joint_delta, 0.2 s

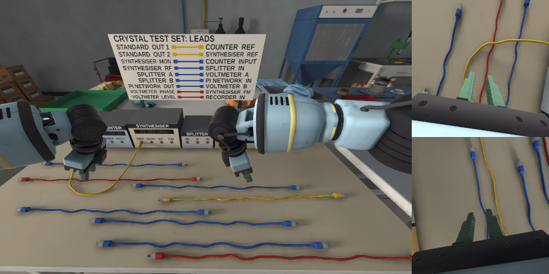R joints 134 17 -107 90 -87 100 -20, 528 -134 69, 0 -42 -91, -100 0 0, 24. L joints 133 52 -106 99 78 -100 136, 537 384 70, 0 42 -91, 100 1 0, 24. Torso joints 330. Base. Head 0 37. Camera 226 -1 445, 80 0 -60, 0 -100 0

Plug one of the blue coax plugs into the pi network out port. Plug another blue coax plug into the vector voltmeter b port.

B499467500 E501500
